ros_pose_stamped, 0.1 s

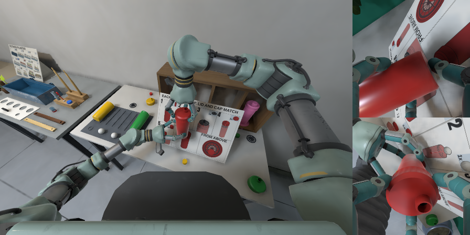R 451 -27 1081, 1 -2 -100, 20 -98 2, 64, tips 0 -39 146, 36 20 147, -35 20 146. L 450 -29 951, 14 -99 1, -1 -1 -100, 60, tips 0 35 147, 33 -21 146, -34 -20 146. Base. Head 0 48. Camera 105 1 1444, 67 0 -75, 0 -100 0
right_pose: {position: {x: 0.4510, y: -0.0272, z: 1.0810}, orientation: {x: 0.995, y: 0.098, z: 0.004, w: 0.010}}
right_gripper: {position: 0.0644}
right_thumb: {thumb_x: 0.0000, thumb_y: -0.0389, thumb_z: 0.1460}
right_index: {index_x: 0.0360, index_y: 0.0203, index_z: 0.1467}
right_middle: {middle_x: -0.0347, middle_y: 0.0205, middle_z: 0.1462}
left_pose: {position: {x: 0.4500, y: -0.0294, z: 0.9507}, orientation: {x: -0.052, y: 0.702, z: -0.709, w: 0.048}}
left_gripper: {position: 0.0595}
left_thumb: {thumb_x: 0.0000, thumb_y: 0.0348, thumb_z: 0.1465}
left_index: {index_x: 0.0332, index_y: -0.0212, index_z: 0.1460}
left_middle: {middle_x: -0.0336, middle_y: -0.0201, middle_z: 0.1460}
base: {forward: 0.0000, left: 0.0000, turn_left: 0.000}
head: {pan: 0.000, tilt: 0.838}

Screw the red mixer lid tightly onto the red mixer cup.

right_pose: {position: {x: 0.4514, y: -0.0276, z: 1.0797}, orientation: {x: 1.000, y: 0.009, z: 0.005, w: 0.011}}
right_gripper: {position: 0.0494}
right_thumb: {thumb_x: 0.0000, thumb_y: -0.0111, thumb_z: 0.1357}
right_index: {index_x: -0.0004, index_y: -0.0012, index_z: 0.1287}
right_middle: {middle_x: -0.0001, middle_y: 0.0004, middle_z: 0.1291}
left_pose: {position: {x: 0.4506, y: -0.0297, z: 0.9513}, orientation: {x: -0.060, y: 0.701, z: -0.708, w: 0.061}}
left_gripper: {position: 0.0444}
left_thumb: {thumb_x: 0.0000, thumb_y: 0.0243, thumb_z: 0.1439}
left_index: {index_x: -0.0001, index_y: -0.0108, index_z: 0.1330}
left_middle: {middle_x: 0.0008, middle_y: -0.0106, middle_z: 0.1329}
base: {forward: 0.0000, left: -0.0001, turn_left: 0.000}
head: {pan: 0.002, tilt: 0.838}
